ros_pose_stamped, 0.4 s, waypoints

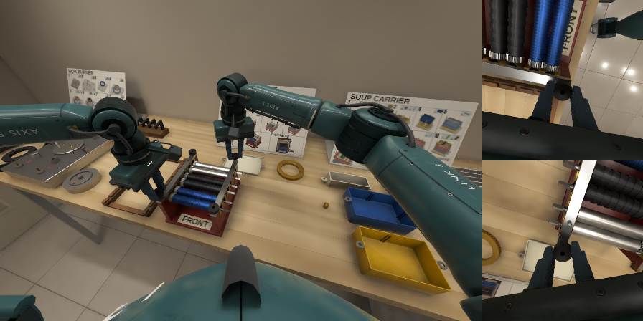R 520 21 153, -1 0 -100, -26 96 0, 24. L 374 222 149, 0 0 -100, -97 25 0, 24. Base. Head 0 42. Camera 113 0 493, 74 0 -67, 0 -100 0
right_pose: {position: {x: 0.5197, y: 0.0205, z: 0.1527}, orientation: {x: 0.133, y: -0.991, z: -0.002, w: 0.007}}
right_gripper: {position: 0.0242}
left_pose: {position: {x: 0.3735, y: 0.2216, z: 0.1494}, orientation: {x: -0.614, y: 0.789, z: 0.002, w: 0.001}}
left_gripper: {position: 0.0242}
base: {forward: 0.0000, left: 0.0000, turn_left: 0.000}
head: {pan: -0.001, tilt: 0.733}

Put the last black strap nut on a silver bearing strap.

right_pose: {position: {x: 0.5188, y: 0.0203, z: 0.1431}, orientation: {x: 0.133, y: -0.991, z: -0.002, w: 0.007}}
right_gripper: {position: 0.0000}
left_pose: {position: {x: 0.3735, y: 0.2211, z: 0.1413}, orientation: {x: -0.614, y: 0.789, z: 0.001, w: 0.001}}
left_gripper: {position: 0.0000}
base: {forward: 0.0001, left: 0.0000, turn_left: 0.000}
